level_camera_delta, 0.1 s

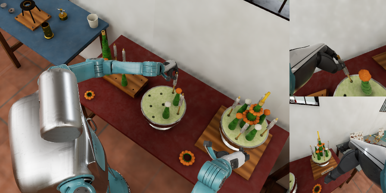R 310 981 351, -3 82 58, 100 0 4, 96, tips 15 -12 123, 21 106 124, 4 106 125. L 173 1214 852, 38 92 -5, -48 15 -87, 0, tips 22 -36 124, 21 -59 127, 5 -40 64. Camera 1533, 1 86 51, 100 -1 0

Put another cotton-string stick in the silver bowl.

R500500500t500500500 L500504500t501488496i500510497m500500500
